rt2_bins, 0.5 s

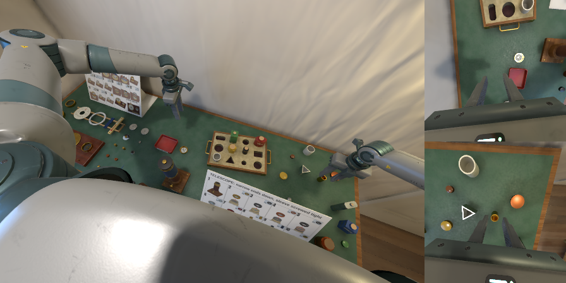R 522 -419 67, 0 0 -100, -14 -99 0, 41. L 557 359 178, 0 0 -100, -99 -17 0, 45. Base. Camera 118 22 813, 46 17 -87, 34 -94 0

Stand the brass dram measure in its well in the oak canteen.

0 128 128 109 128 128 128 173 128 128 128 128 128 128 165 128 128 128
